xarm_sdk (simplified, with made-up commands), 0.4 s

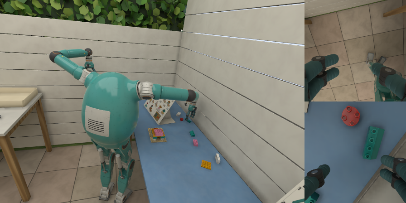R 464 -555 67, 1 0 -100, 91 -42 1, 77, tips 0 -48 146, 12 47 147, -12 46 146. L 341 469 331, 0 0 -100, 30 -95 0, 50, tips 0 34 145, 12 -33 146, -12 -33 146. Base. Camera -929 -547 827, 87 24 -42, 31 -95 9
right.set_servo_cartesian([464.3, -555.1, 67.3, 179.7, -0.4, 65.3])
right.set_gripper_position(521)
right.move_thumb(0.0, -48.0, 145.6)
right.move_index(11.5, 46.6, 146.5)
right.move_middle(-11.5, 46.1, 146.3)
left.set_servo_cartesian([340.7, 468.9, 331.0, 179.9, 0.2, 17.3])
left.set_gripper_position(336)
left.move_thumb(0.0, 34.1, 145.0)
left.move_index(11.5, -33.2, 146.3)
left.move_middle(-11.5, -32.6, 146.3)
base.move(0.0, 0.0, 0.0)

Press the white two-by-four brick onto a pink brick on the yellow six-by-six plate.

right.set_servo_cartesian([464.2, -555.4, 67.0, 179.6, -0.4, 65.3])
right.set_gripper_position(526)
right.move_thumb(0.0, -48.0, 145.7)
right.move_index(11.5, 47.0, 146.5)
right.move_middle(-11.5, 47.1, 146.3)
left.set_servo_cartesian([340.8, 468.8, 330.9, 180.0, 0.3, 17.3])
left.set_gripper_position(337)
left.move_thumb(0.0, 34.4, 145.0)
left.move_index(11.5, -33.5, 146.3)
left.move_middle(-11.5, -32.9, 146.3)
base.move(-1.6, -6.3, 8.5)
